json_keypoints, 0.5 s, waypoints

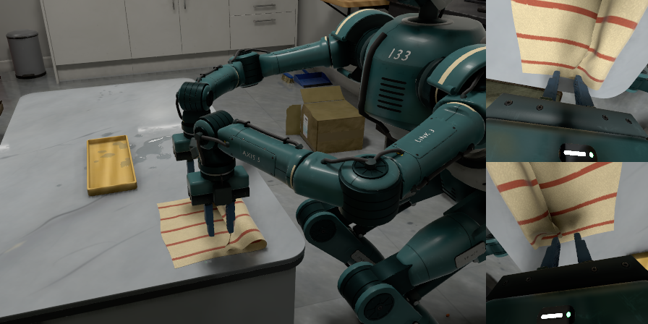R 512 -81 53, 1 0 -100, 100 4 1, 28. L 504 115 53, 0 0 -100, -100 -4 0, 28. Base. Camera 638 896 589, -20 -87 -44, -97 24 -2
{"right": {"points": [510.9, -80.7, 173.4, 487.6, -81.9, 53.3, 535.6, -79.9, 53.5]}, "left": {"points": [504.7, 115.2, 173.5, 480.3, 114.5, 53.5, 528.5, 116.2, 53.4]}, "base": [0.0, 0.0, 0.000]}

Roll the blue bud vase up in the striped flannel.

{"right": {"points": [604.6, -82.2, 159.8, 581.3, -83.5, 39.7, 629.4, -81.5, 39.9]}, "left": {"points": [600.3, 121.7, 160.0, 575.8, 121.0, 40.1, 623.9, 122.7, 39.9]}, "base": [-0.1, -0.1, 0.000]}
